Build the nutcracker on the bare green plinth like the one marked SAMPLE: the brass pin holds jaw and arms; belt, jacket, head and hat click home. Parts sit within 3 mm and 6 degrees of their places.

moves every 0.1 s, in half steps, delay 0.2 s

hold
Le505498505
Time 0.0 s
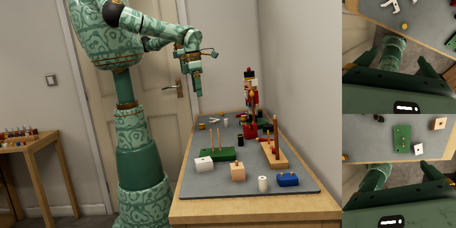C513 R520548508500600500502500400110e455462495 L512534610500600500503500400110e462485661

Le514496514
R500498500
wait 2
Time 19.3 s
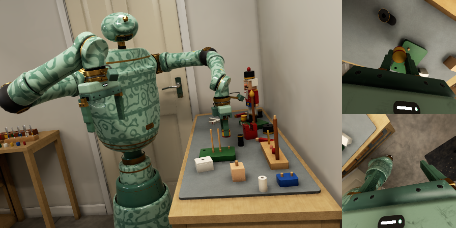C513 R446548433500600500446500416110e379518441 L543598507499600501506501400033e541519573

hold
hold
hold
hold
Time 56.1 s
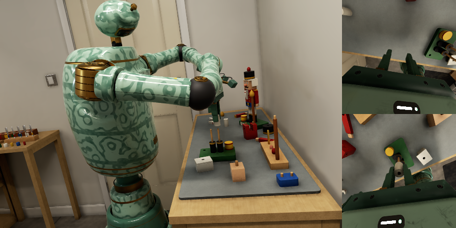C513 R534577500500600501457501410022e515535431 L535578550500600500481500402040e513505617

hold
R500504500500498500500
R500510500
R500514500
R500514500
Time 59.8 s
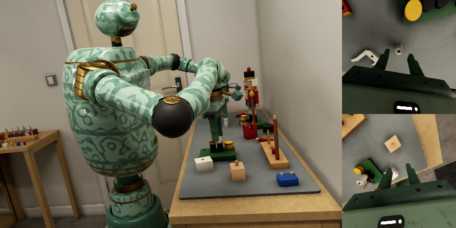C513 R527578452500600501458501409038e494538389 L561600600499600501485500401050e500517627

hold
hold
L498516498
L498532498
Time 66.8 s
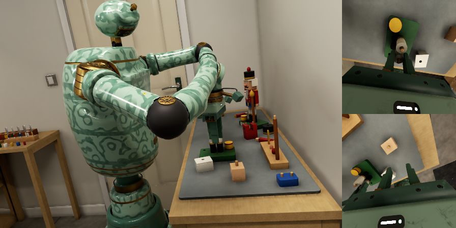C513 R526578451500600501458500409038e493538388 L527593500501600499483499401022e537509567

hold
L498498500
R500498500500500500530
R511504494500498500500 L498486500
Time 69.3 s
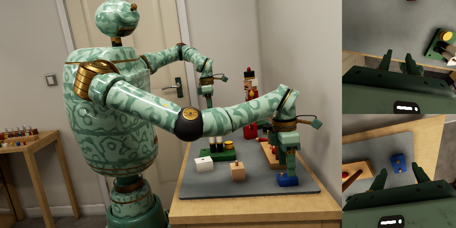C513 R574604434500600501490501400068e505550414 L535579550500600499483499401038e513504617

R500536500
R500530502
R498528500
R498524500
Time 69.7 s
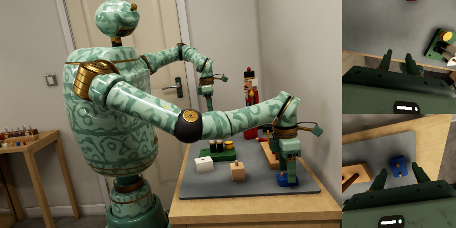C513 R574611434499600502490502400068e504552416 L535579550500600499483499401038e513504617

R498514498
R500504500
hold
R500498500500500500460
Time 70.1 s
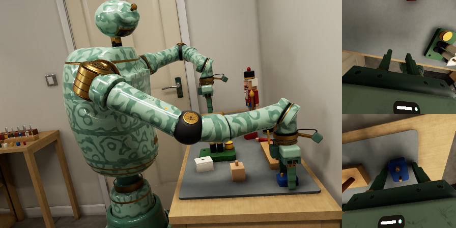C513 R574614434500600502490502400068e504553417 L535579550500600499483499401038e513504617

R500498500500500500460
R498498500500500500460
R498498500500500498490
R498500500500500498490
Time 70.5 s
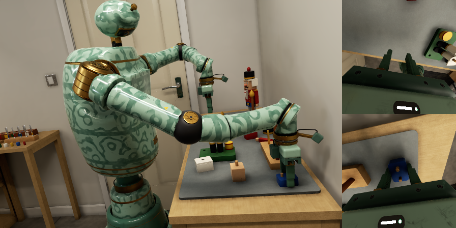C513 R574614434499600502490502400041e504553417 L535579550500600499483499401038e513504617

R500500500500500500490
hold
hold
hold
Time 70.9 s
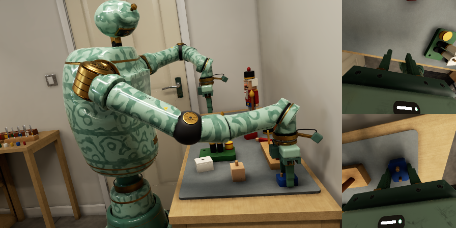C513 R574614434500600502490502400041e504553417 L535579550500600499483499401038e513504617

hold
R493474509
R485450522
R466438551500502500500
R450440577
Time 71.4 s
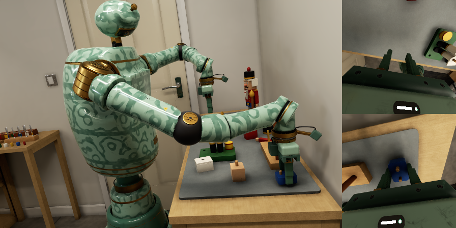C513 R573609436500600501490501400041e503553415 L535579550500600499483499401038e513504617

R438444593500502502500
R435448600500504502500
R433452602500504502500
R433452602500504502500
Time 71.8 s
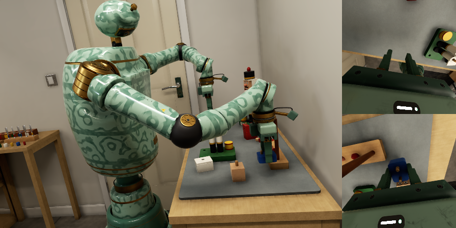C513 R561597454501600501488501401041e502554413 L535579550500600499483499401038e513504617

R433452602500504502500
R433452602500504502500
R433450602500504502500
R433452602500504502500e533460550
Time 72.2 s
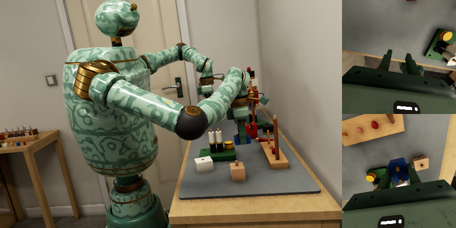C513 R547587475501600501485501401041e507548417 L535579550500600499483499401038e513504617

R435456601e530462559
R438466593500502502500e524466561
R456492566
R474518536
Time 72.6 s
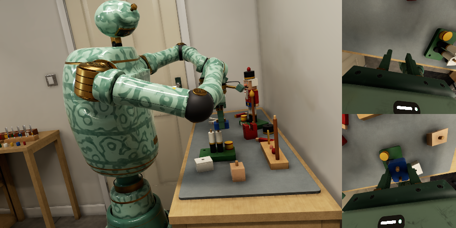C513 R534578496500600500483500401041e513539429 L535579550500600499483499401038e513504617

R489520511
hold
hold
hold
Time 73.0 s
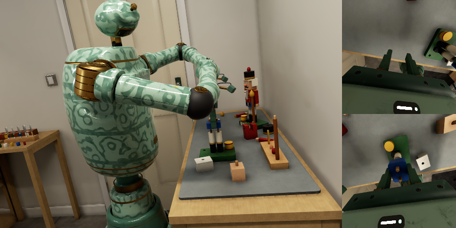C513 R531581501499600501483500401041e513541432 L535579550500600499483499401038e513504617

R500502500502502500500
R498506500
R498512500
R498516500
R500518500
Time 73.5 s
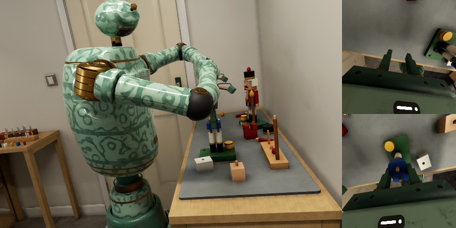C513 R531582501499600502482501402041e513542432 L535579550500600499483499401038e513504617

R498520500
R498518500
R500514498500500502500
R500516498
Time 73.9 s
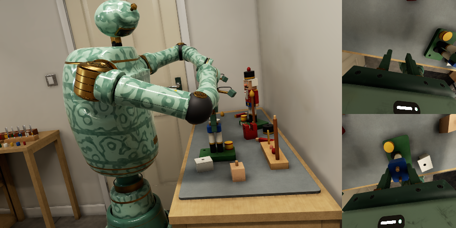C513 R531586501499600501482501402041e512545432 L535579550500600499483499401038e513504617

R500520498e492520503
R500520498
hold
R498512498
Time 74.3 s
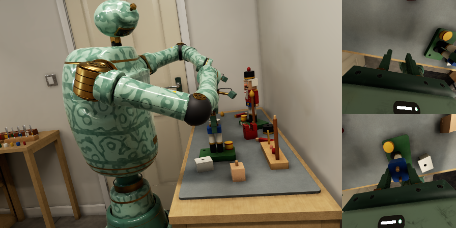C513 R531586501499600502482502402041e511546432 L535579550500600499483499401038e513504617

R498506500
R498498500500500500500
R498494500
R498492500
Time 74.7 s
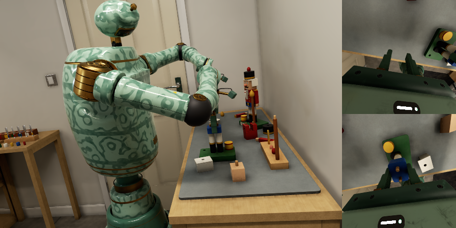C513 R531586501499600502482501402041e512546432 L535579550500600499483499401038e513504617

hold
hold
hold
R500502500
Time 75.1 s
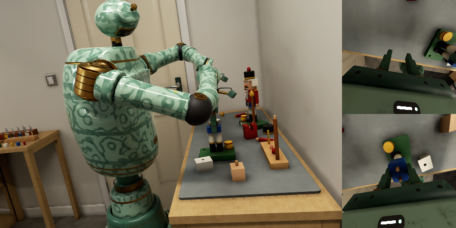C513 R531586501499600502482501402041e512545432 L535579550500600499483499401038e513504617

R500504500500500500515
R498504500
hold
hold
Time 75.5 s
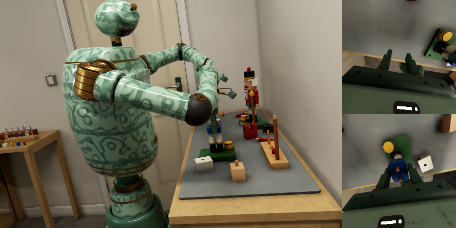C513 R531586501499600502482501402056e512546432 L535579550500600499483499401038e513504617

R500494500 L504500497500500500531
R500474500 L524508495500496500500
R500450500e514464498 L547520490500492500500
R500440498e516456498 L575530484500488500500
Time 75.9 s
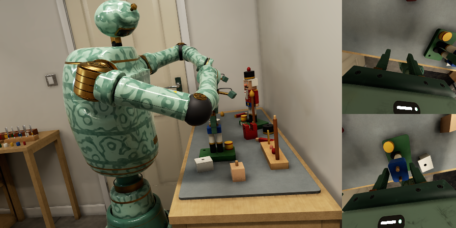C513 R531584501499600502482501402056e512544432 L537579550500600499484499401069e514504616

R501442492e515454492 L596538481502484500500
R509456462500500500500e506464467 L606542480502480498500
R519472427e494480438 L608542478500478498500
R525486402e481496420 L604544478500478498500
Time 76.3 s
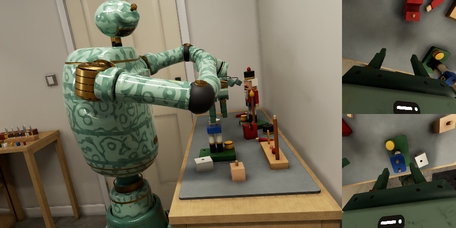C513 R532573498499600502482501402056e515535429 L555588546499600500495500400069e523508605

R528498391e473506415 L596546479500482498500
R530504389e467510418 L571546487500488498500
R526506396498500498500e464512428 L541540492499494496500
R519504417e471510445 L518522498499496496500
